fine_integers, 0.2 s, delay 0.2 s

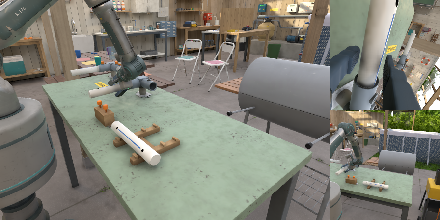R 531 72 94, 8 88 -47, 4 47 88, 52. Base. Camera 35 -884 405, 60 69 -41, 75 -66 -3
53086,7220,9404,1163,26516,15942,5175,0,0,0

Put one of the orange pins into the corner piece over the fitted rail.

52979,5908,10434,1249,27099,15117,5175,-1,10,2
